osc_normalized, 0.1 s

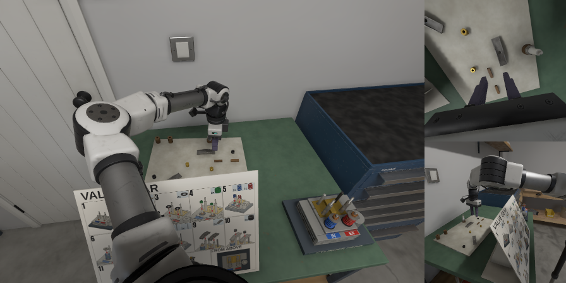R 807 -99 93, 0 0 -100, 98 -22 0, 35. Base. Camera 251 -11 657, 71 -10 -70, -13 -99 0

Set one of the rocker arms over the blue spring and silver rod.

[0.039, 0.042, -0.018, 0.000, -0.008, 0.050, 0.37, 0.000, 0.000, 0.000]
